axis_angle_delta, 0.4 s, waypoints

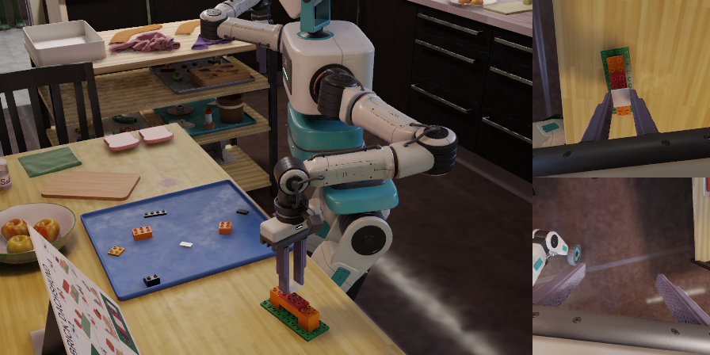R 170 -603 977, 0 0 -100, 0 -100 0, 128. L 200 554 852, 0 0 -100, 83 56 0, 30. Base. Camera 336 1656 1682, -7 -88 -46, -100 9 -2

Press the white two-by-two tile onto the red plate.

right position: 0.0 0.0 0.0
left position: -0.4 0.4 -1.6; rotation: 0.96 0.10 -0.25 0.3; gripper: 0.0
base: 0.0 0.0 0.0
